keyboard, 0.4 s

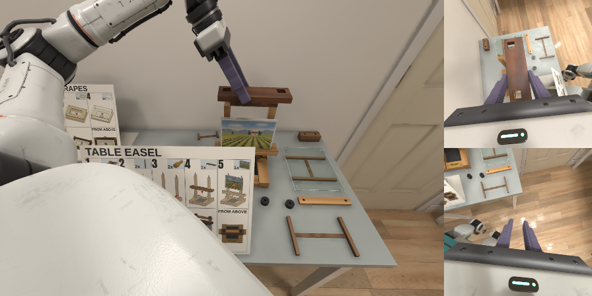R 364 232 -58, 13 94 32, 92 0 -39, 28. L 57 213 440, 50 87 -3, -6 0 -100, 55. Base. Head 46 43. Camera 556, 0 68 73, 100 0 0

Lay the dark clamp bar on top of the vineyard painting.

L> d3 f12 w42 x10
